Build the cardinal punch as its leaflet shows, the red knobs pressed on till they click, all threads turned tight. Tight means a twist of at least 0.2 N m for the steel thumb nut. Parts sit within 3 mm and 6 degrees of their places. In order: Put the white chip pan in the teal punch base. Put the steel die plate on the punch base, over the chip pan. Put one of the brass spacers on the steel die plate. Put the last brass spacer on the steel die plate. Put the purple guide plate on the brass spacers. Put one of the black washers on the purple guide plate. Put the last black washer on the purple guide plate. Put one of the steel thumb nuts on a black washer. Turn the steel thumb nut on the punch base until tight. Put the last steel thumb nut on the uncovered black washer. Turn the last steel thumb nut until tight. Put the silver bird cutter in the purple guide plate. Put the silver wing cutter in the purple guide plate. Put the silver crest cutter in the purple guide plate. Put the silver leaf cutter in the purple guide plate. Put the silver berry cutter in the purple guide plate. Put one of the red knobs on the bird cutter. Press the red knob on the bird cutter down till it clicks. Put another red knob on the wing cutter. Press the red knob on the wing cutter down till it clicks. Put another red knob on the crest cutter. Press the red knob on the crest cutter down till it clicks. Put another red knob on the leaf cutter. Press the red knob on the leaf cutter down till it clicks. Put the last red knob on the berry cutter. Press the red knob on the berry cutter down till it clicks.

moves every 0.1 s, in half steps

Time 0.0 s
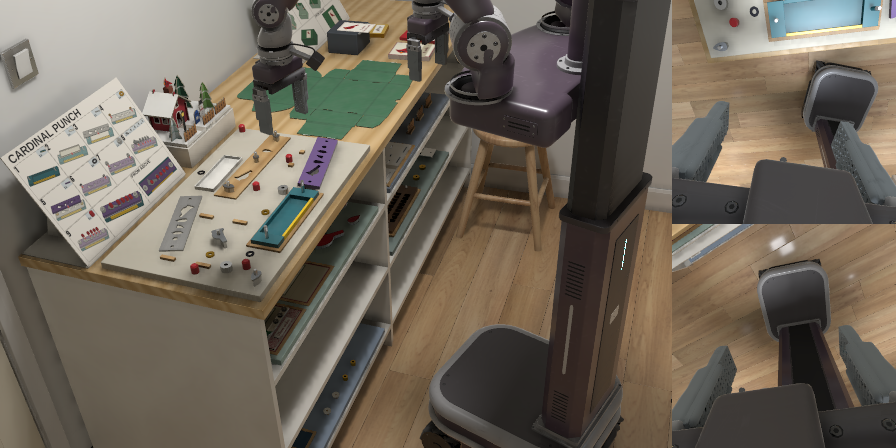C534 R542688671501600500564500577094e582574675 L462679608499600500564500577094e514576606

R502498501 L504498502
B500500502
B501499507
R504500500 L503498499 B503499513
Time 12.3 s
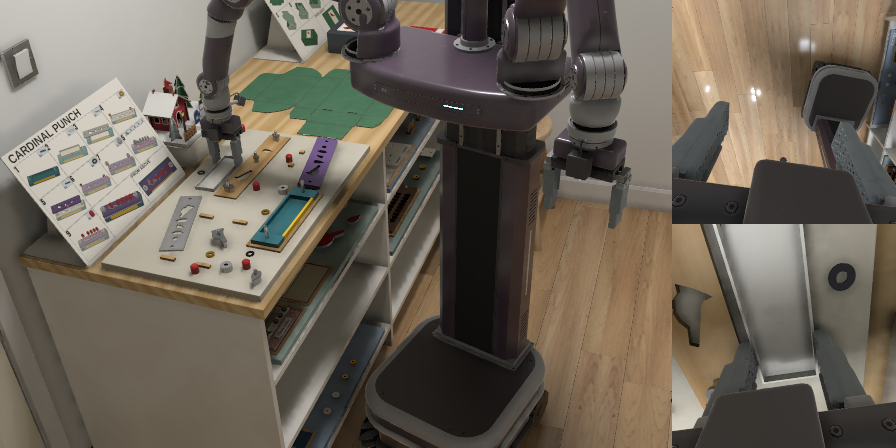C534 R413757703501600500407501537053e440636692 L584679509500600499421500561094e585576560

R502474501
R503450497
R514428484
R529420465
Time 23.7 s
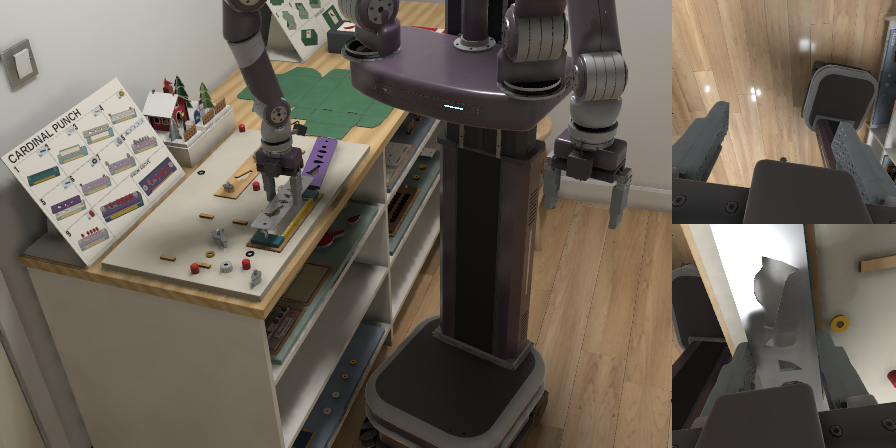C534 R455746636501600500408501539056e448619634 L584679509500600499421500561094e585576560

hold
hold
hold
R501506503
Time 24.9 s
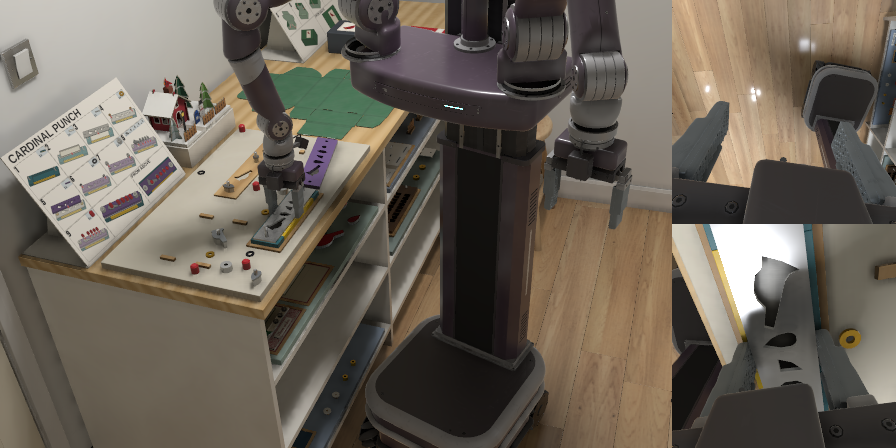C534 R455754636501600500408501539056e446627633 L584679509500600499421500561094e585576560

R500498500
R500500500500500500510
hold
hold
hold
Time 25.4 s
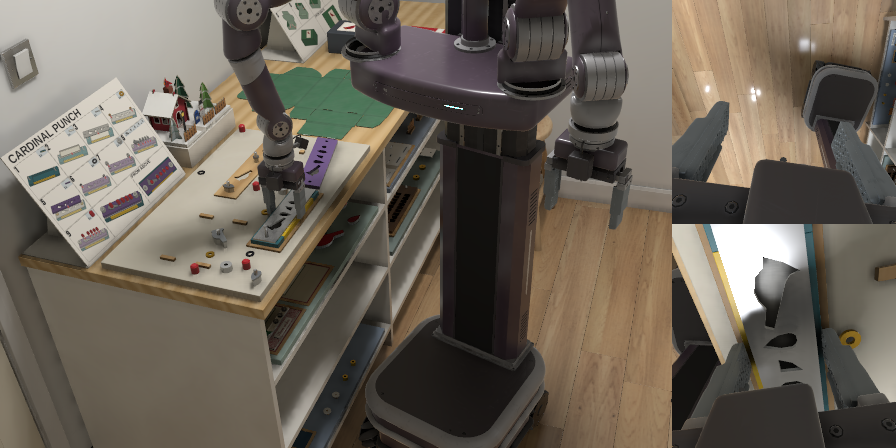C534 R455754636500600500408500539065e446627632 L584679509500600499421500561094e585576560

R501496503
R501476503
R498452504500506500496
R492444507500532500500
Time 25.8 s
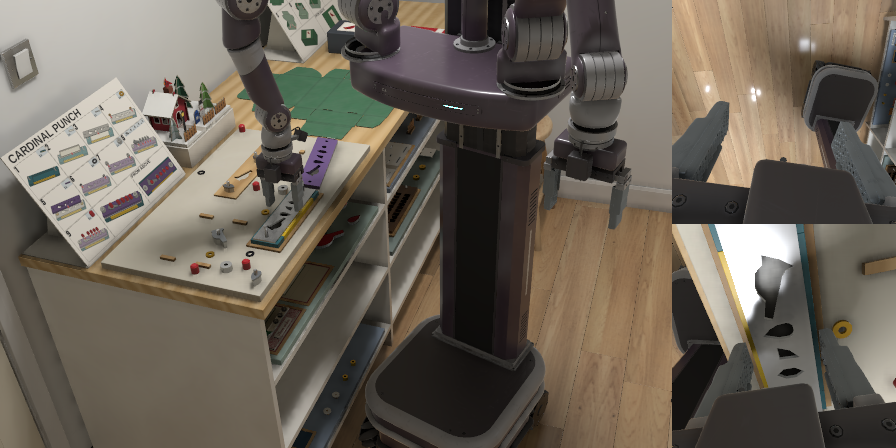C534 R455747636500600500410500543062e447622633 L584679509500600499421500561094e585576560

R483450514500564500493
R474470519500588500500
R468490518501600498494
R467498520501608498500
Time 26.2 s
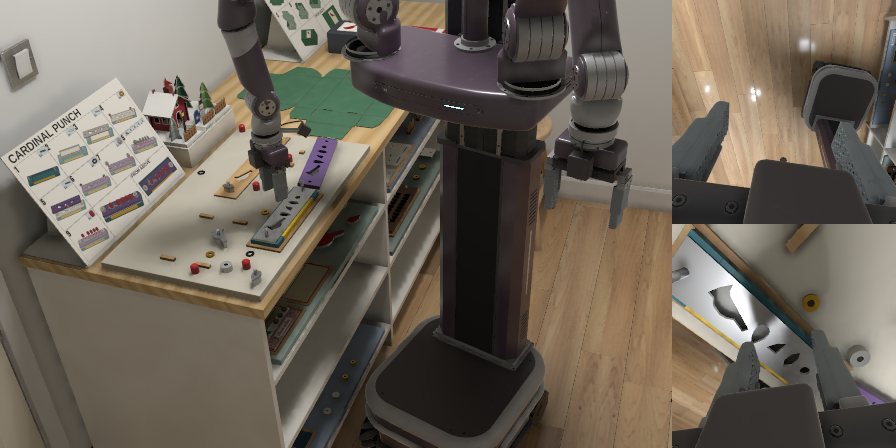C534 R449742640501600500454500589049e447615639 L584679509500600499421500561094e585576560

R467500520500608500494
R471506520500602500500
R475516517500590500500
R484528512500558500500
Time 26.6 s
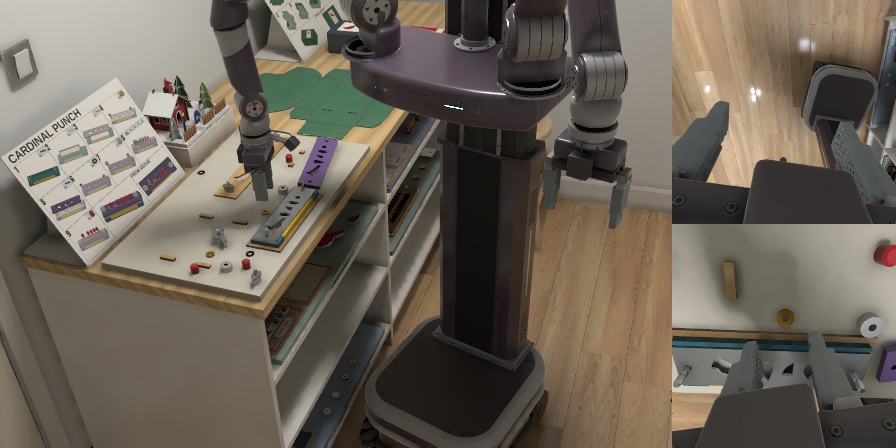C534 R443745643501600500522500597043e444617644 L584679509500600499421500561094e585576560

R493534506499526502500
R499522502499508502500
hold
hold
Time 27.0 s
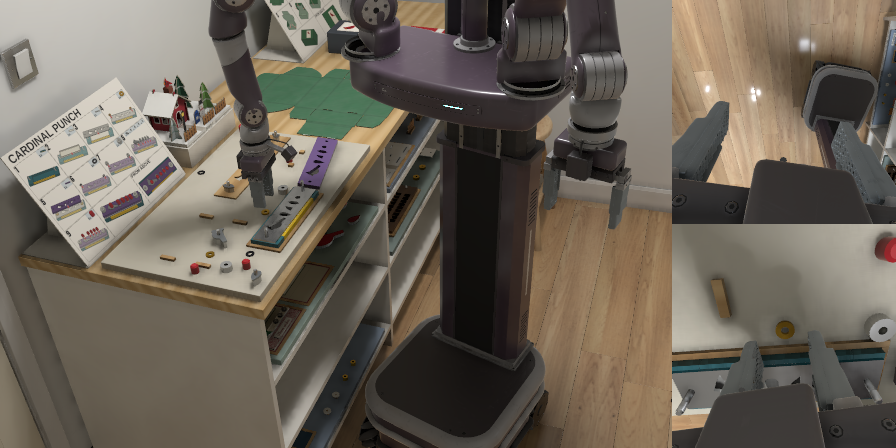C534 R442749644501600500529500596043e442622644 L584679509500600499421500561094e585576560

hold
R499520502500500500489
R498542504500500500487
R498544504
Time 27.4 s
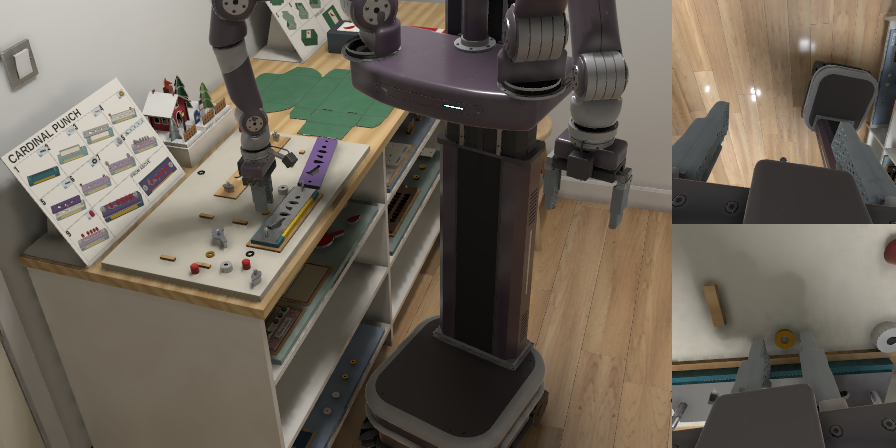C534 R442755644501600500529500596030e441626644 L584679509500600499421500561094e585576560

R498534504
R501518503
hold
hold
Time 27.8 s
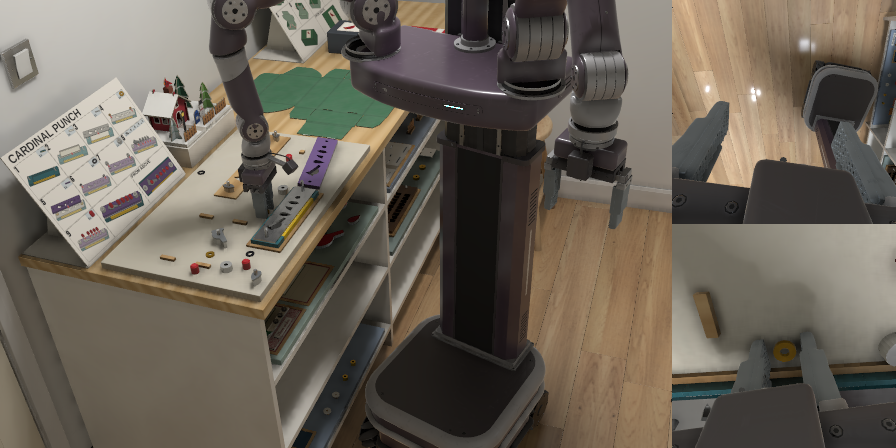C534 R442758644500600500529500596030e440630644 L584679509500600499421500561094e585576560

R502502501500500500470
hold
hold
hold
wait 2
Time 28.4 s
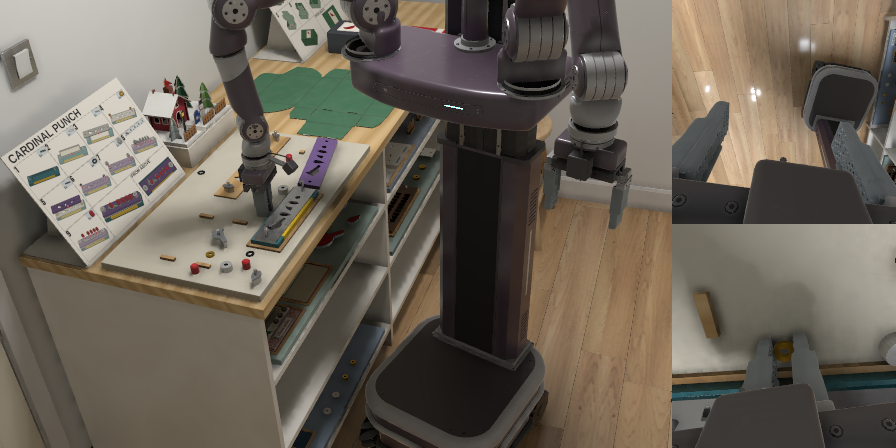C534 R442758644500600500529500596018e440631644 L584679509500600499421500561094e585576560

R502476501
R503450499500496500500
R503426484500474500500
R507416464500450500500
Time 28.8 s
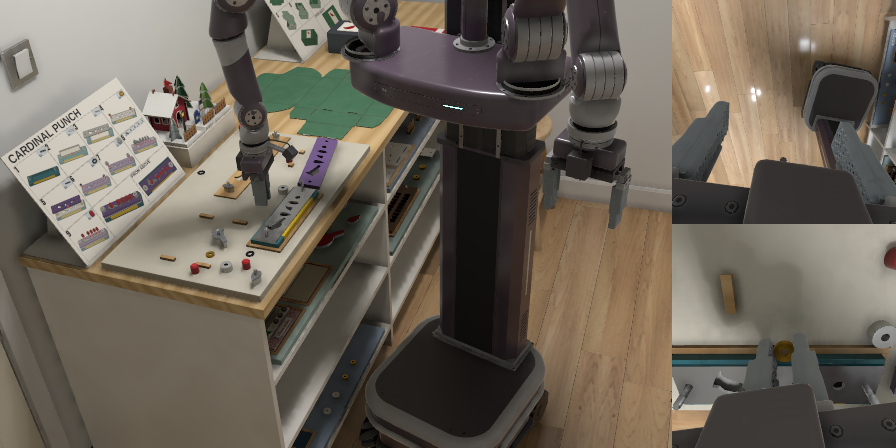C534 R442747642500600500517500599018e442621643 L584679509500600499421500561094e585576560

R511440441501424498500
R511472426501402498500
R510492419498392499500
R510498419498392499500
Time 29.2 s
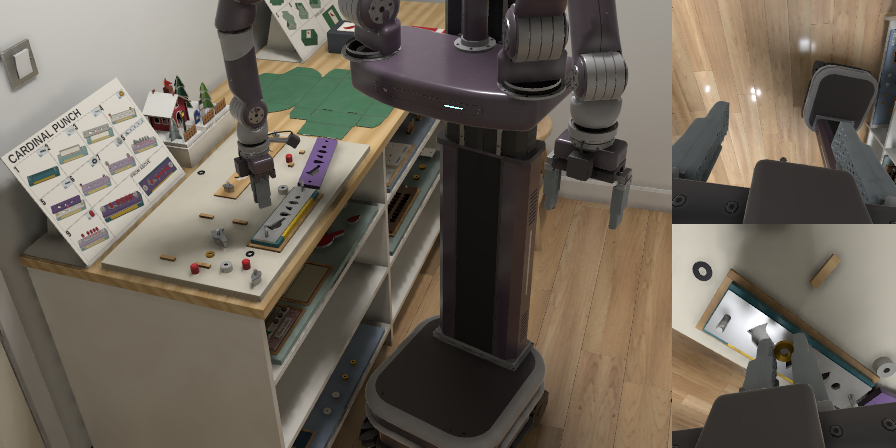C534 R444741626501600500449500586018e449614632 L584679508500600499421500561094e585576560

R513500427500398500500
R514502434500406500500
R510508449497430501500
R508516473498460499500
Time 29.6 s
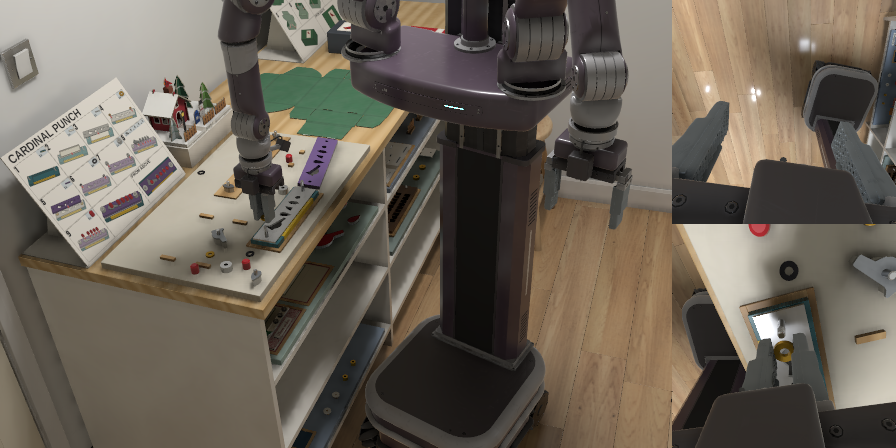C534 R446742613500600500410500543018e452615619 L584679509500600499421500561094e585576560

R502512490498482499500
R501504498
hold
hold
hold
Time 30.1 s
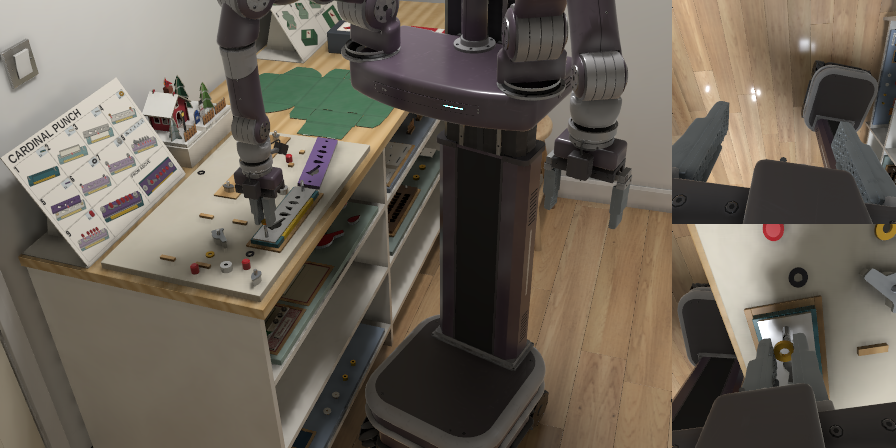C534 R446744612501600500408501539018e451616618 L584679509500600499421500561094e585576560

hold
R499506502
R497512503
R497514503
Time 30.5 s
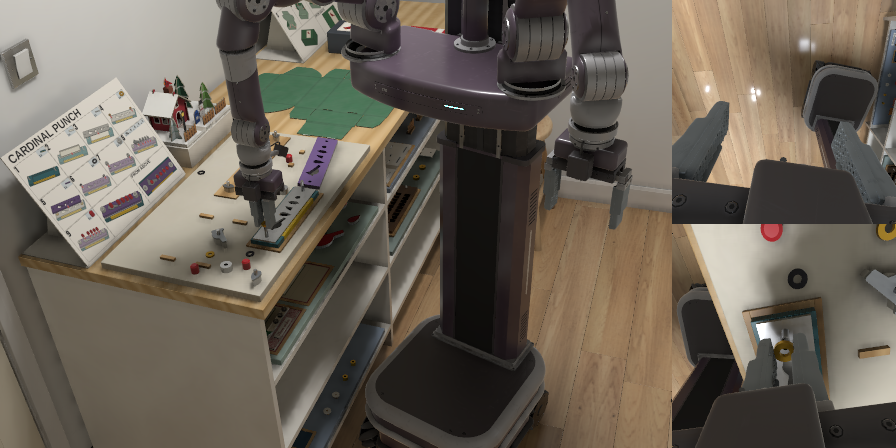C534 R446745612501600500408501539018e451618617 L584679509500600499421500561094e585576560

R499512502
hold
R501500503
hold
hold
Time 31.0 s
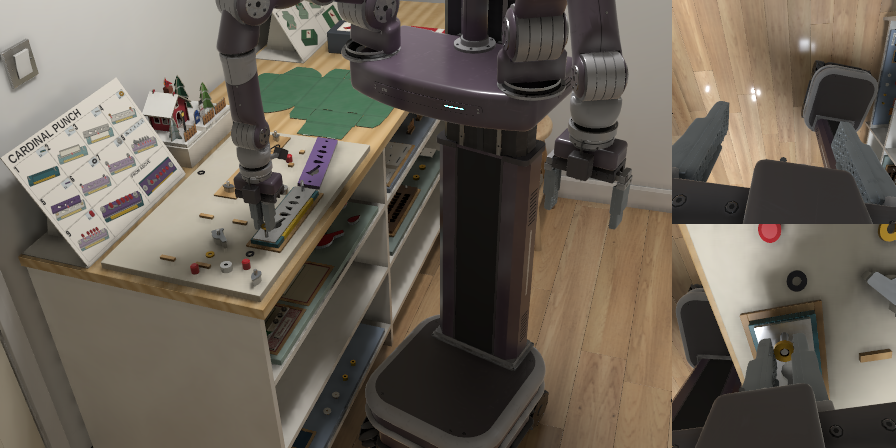C534 R445747612501600500408501539018e451620618 L584679509500600499421500561094e585576560

hold
hold
hold
R501500503
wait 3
R501512503
R501526503
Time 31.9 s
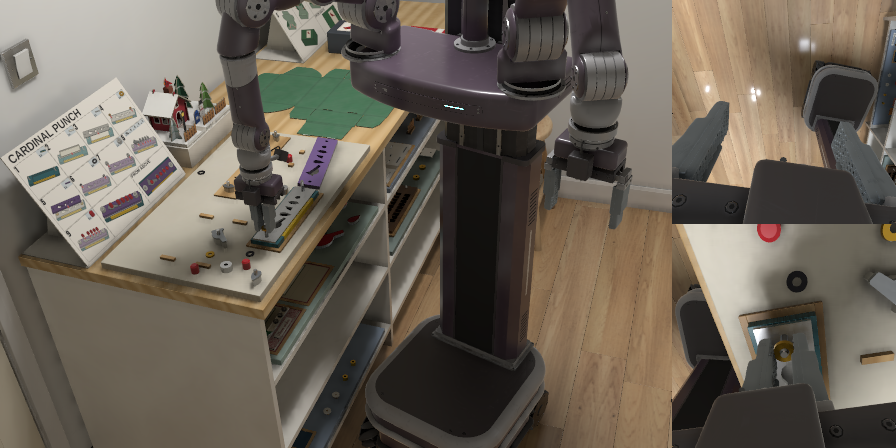C534 R446749612501600500408501539018e451621618 L584679509500600499421500561094e585576560

R501530503
R501528503
R501524503
hold
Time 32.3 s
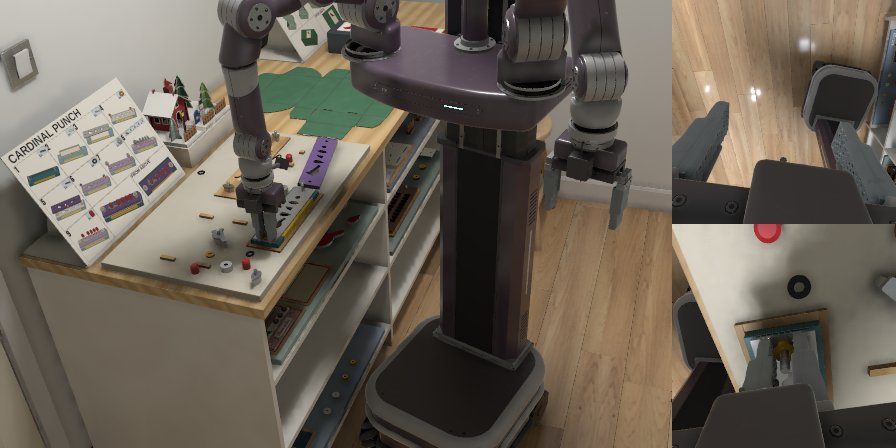C534 R446753612501600500408501539018e451626618 L584679508500600499421500561094e585576560

hold
hold
R501502503500500500512
hold
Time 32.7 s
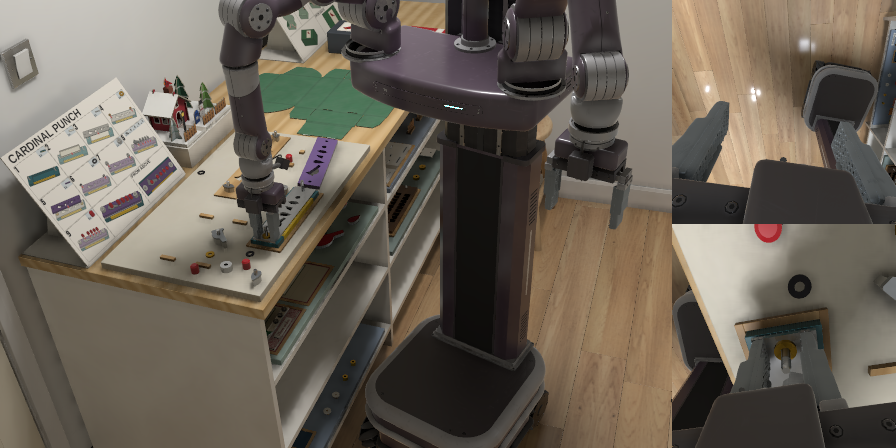C534 R446753612501600500408501539030e451626618 L585679509500600499421500561094e585576560

hold
hold
R501498503
R501478503
R501458503
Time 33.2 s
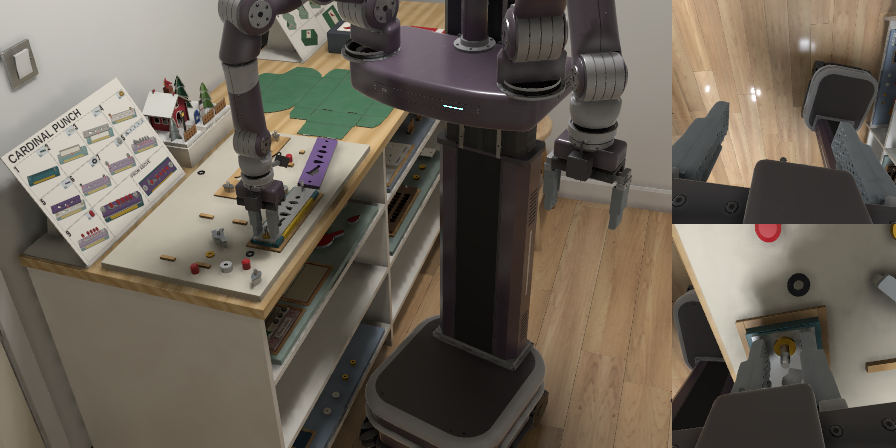C534 R445750612501600500408501539030e451624618 L584679508500600499421500561094e585576560

R501464503
hold
R501498503
Re491500491
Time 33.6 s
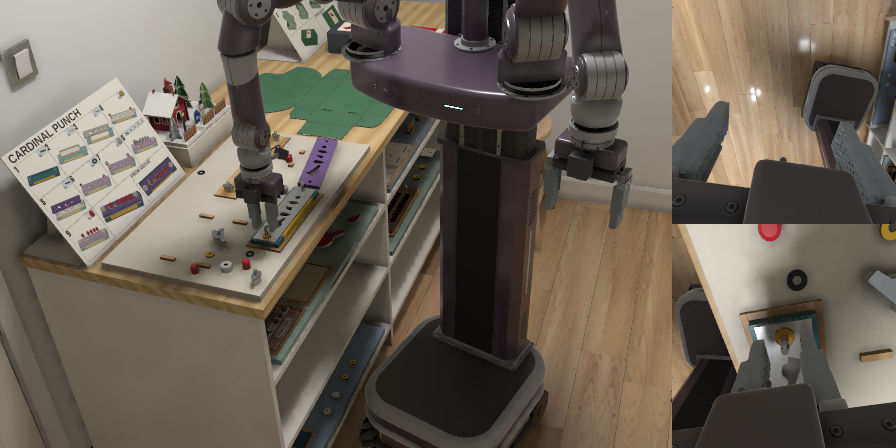C534 R446747613501600500408501539030e451620618 L584679509500600499421500561094e585576560

Re487498490
Re484500486
Re482498486
R499496502500502500503e481496485 Le500502500
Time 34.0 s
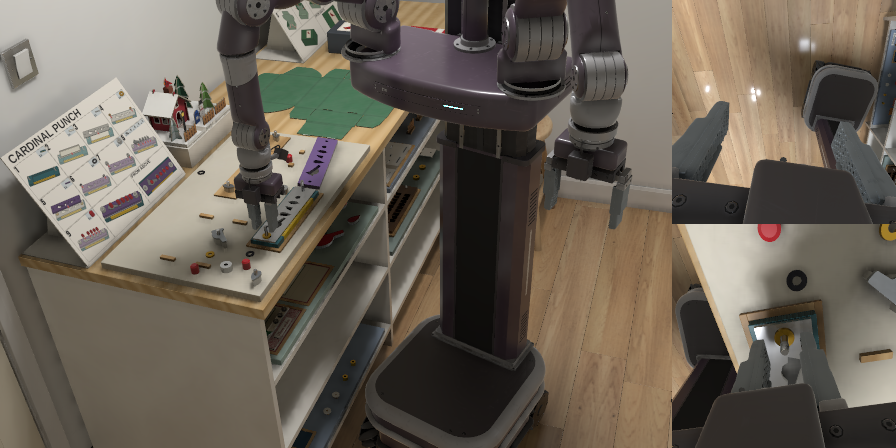C534 R445747612501600500408501539031e451620618 L584679509500600499421500561094e585576560

R486486498500510500500e478488490 Le500504500
R471480496501520503500e488482501 Le500504500
R461474494499524502500e495480511 Le500504500
R449476490500532500505
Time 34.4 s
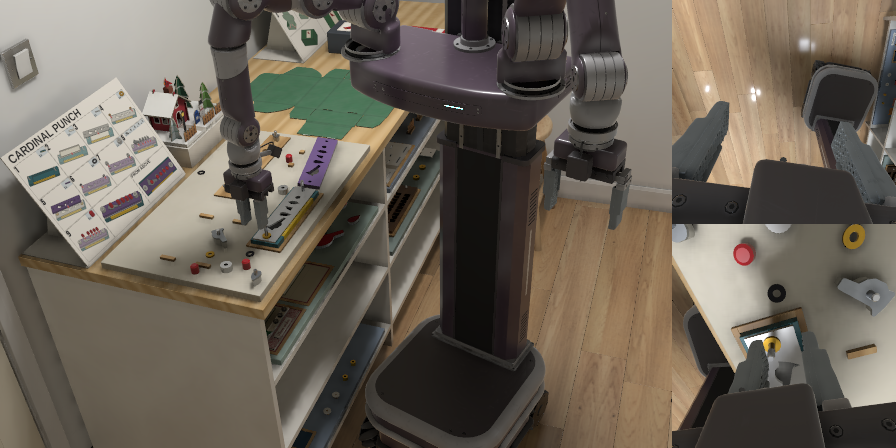C534 R439743611500600500415500552038e448616618 L584679509500600499421500561094e585576561

R421486480499552497500
R398502474498566499504
R397516476500566500500
R414524481502556501500
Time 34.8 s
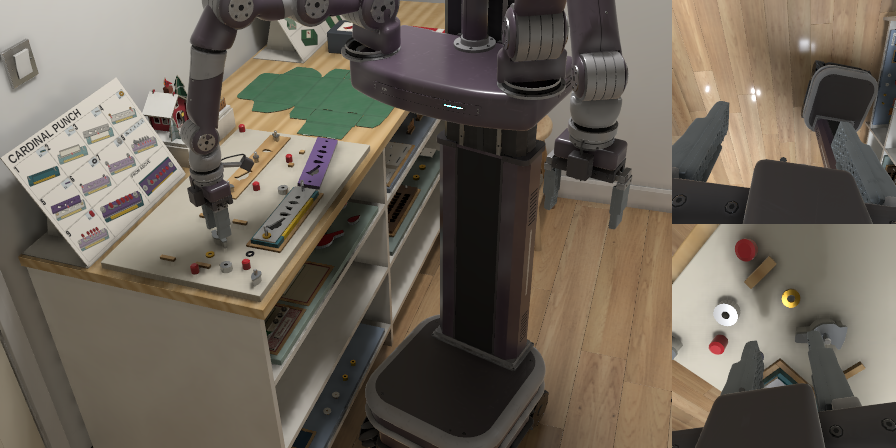C534 R419744606502600500446501584042e443622622 L584679509500600499421500561094e585576561

R452532489501532503500
R483532499499512502500
R499518502
hold
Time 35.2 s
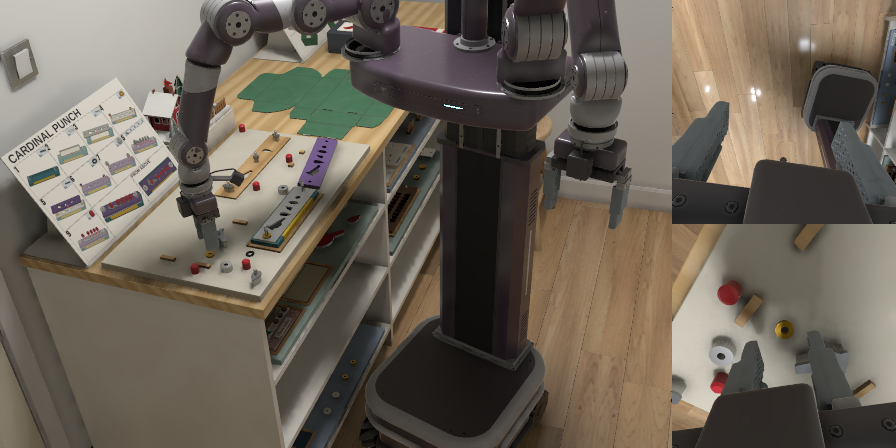C534 R415750605501600500455501589042e441630622 L584679509500600499421500561094e585576561

hold
hold
R497520501499500502490
R497540501499500502488
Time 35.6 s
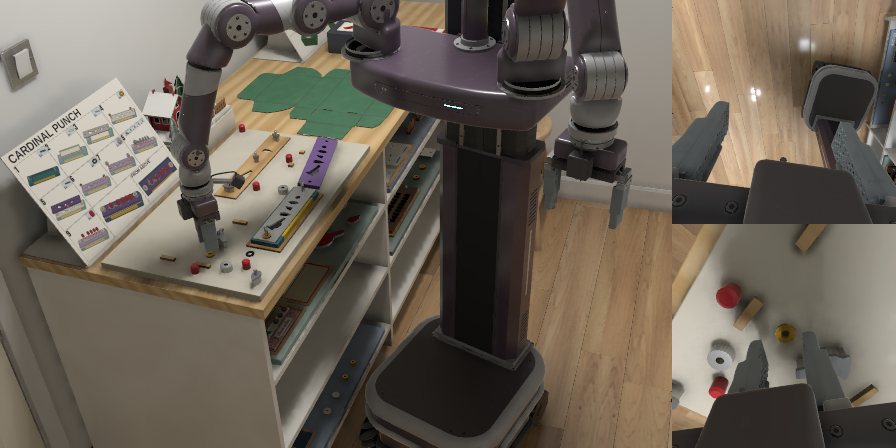C534 R414753605501600500455500589030e441631622 L584679509500600499421500561094e585576561

R497544501
R499534502
R501518503500500500500
hold
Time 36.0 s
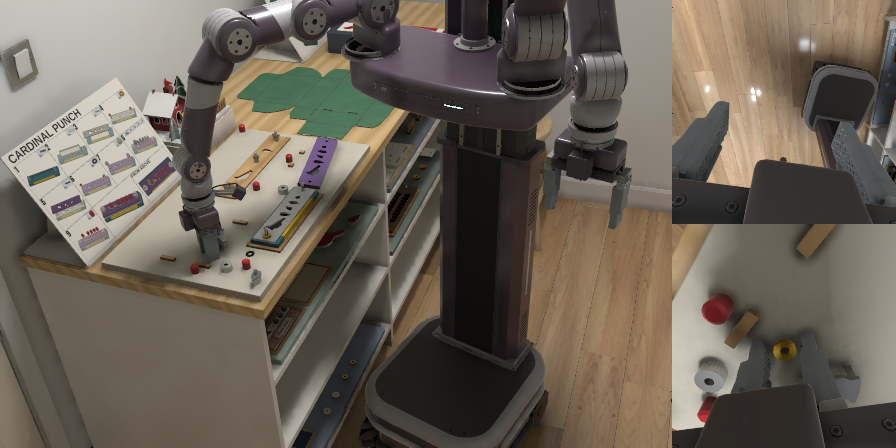C534 R414758605501600500455500589030e441638622 L584679509500600499421500561094e585576561

hold
R502502501500500500470
hold
hold
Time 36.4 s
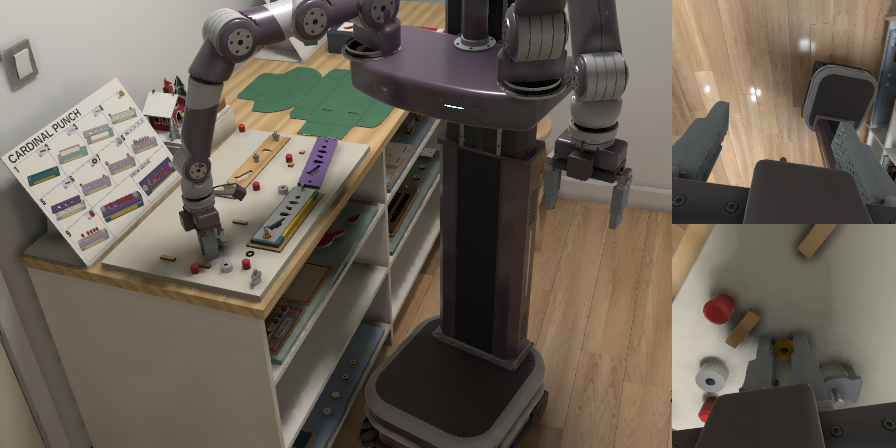C534 R414758605500600500455500589018e441638621 L584679509500600499421500561094e585576561

hold
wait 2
R500480504
R502454505500502500500
R511428514500516500500
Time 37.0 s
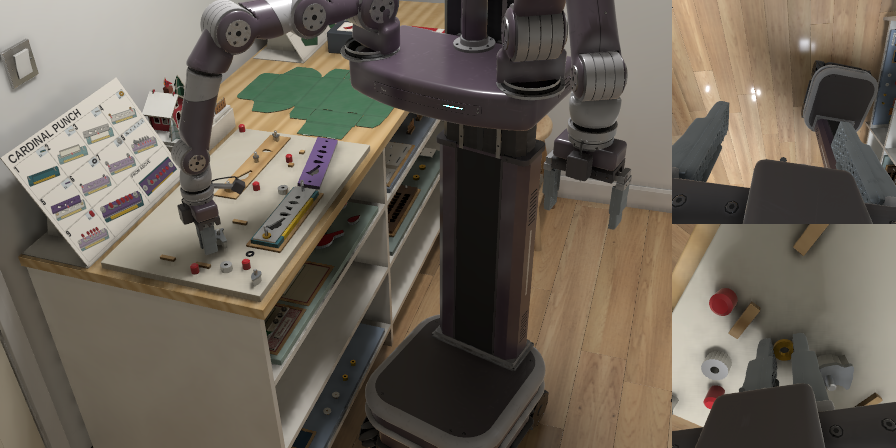C534 R414752605500600500456500590018e441634622 L584679509500600499421500561094e585576561

R528418530501536498500
R550436551501566498500
R566466569501588498500
R575488577501600498500
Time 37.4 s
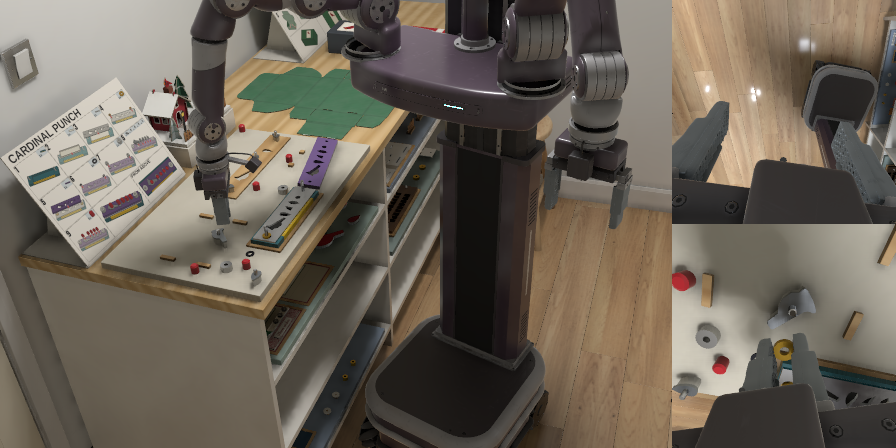C534 R425741616500600500506500600018e442618626 L584679509500600499421500561094e585576561

R575496577501600498500
R560498566500582500500
R548498550500564500500
R540500542501556498500
